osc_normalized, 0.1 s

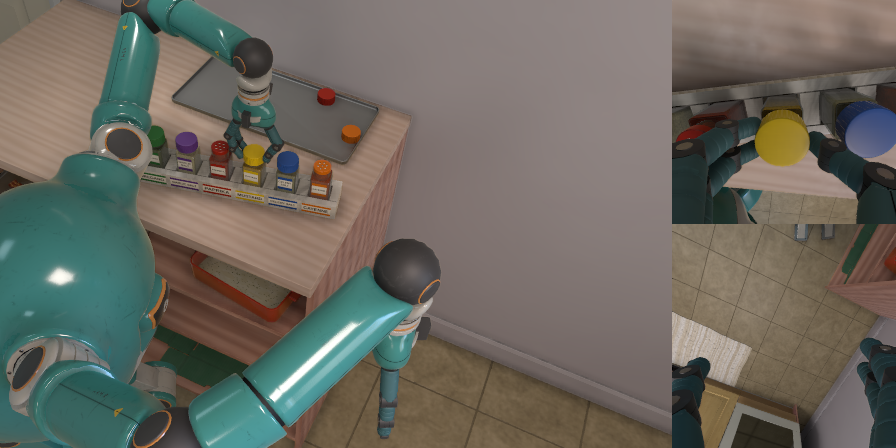R 509 -252 1151, 0 0 -100, 0 100 0, 126, tips 0 -75 146, 12 74 147, -12 74 147. L 331 339 996, 0 0 -100, 92 -40 0, 37, tips 0 27 145, 12 -27 146, -12 -26 146. Base. Camera 361 -663 1947, 10 64 -76, 99 -6 8

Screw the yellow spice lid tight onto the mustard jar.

[0.000, 0.000, 0.000, 0.000, 0.000, 0.000, -1.00, 0.000, 0.000, 0.000, 0.000, 0.000, 0.000, 0.000, 0.000, 0.000, -0.001, -0.002, -0.003, 0.001, 0.001, -0.320, 0.65, 0.000, 0.000, 0.000, 0.000, 0.000, 0.000, 0.000, 0.000, 0.000, 0.000, 0.000, 0.000]
